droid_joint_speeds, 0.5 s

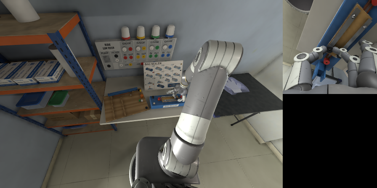R joints 16 33 -3 110 -7 43 -71, 548 -169 942, 1 0 -100, 80 60 1, 16, tips 0 -22 174, 30 97 175, 0 18 175, -30 95 176. Torso joints 821. Base. Camera 15 158 1683, 61 1 -79, 2 -100 0

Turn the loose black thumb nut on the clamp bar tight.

[0.00, 0.00, 0.00, 0.00, 0.00, 0.00, 0.02, 0.85, 0.000, -0.071, 0.035, 0.000, -0.003, 0.001, 0.000, 0.101, 0.062, 0.000, 0.000, 0.000, 0.000, 0.000, 0.000, 0.000]
